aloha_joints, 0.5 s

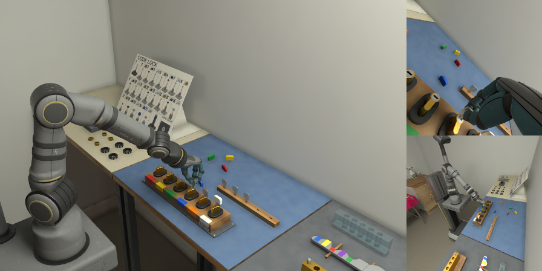R joints 55 2 42 128 34 9 -41, 479 -66 96, 11 -1 -99, 99 -8 11, 0, tips 13 32 104, 17 42 105, 4 44 105. Torso joints 513. Base. Camera -201 -900 823, 58 67 -47, 76 -65 1
[0.958, 0.036, 0.732, 2.241, 0.590, 0.154, -0.708, 0.00, 0.013, 0.032, 0.104, 0.017, 0.042, 0.105, 0.004, 0.044, 0.105, 0.513, 0.000, 0.000, 0.000]

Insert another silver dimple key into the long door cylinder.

[0.961, 0.063, 0.739, 2.248, 0.603, 0.123, -0.735, 0.00, 0.014, 0.041, 0.101, 0.017, 0.035, 0.103, 0.003, 0.041, 0.104, 0.513, 0.000, 0.000, 0.000]
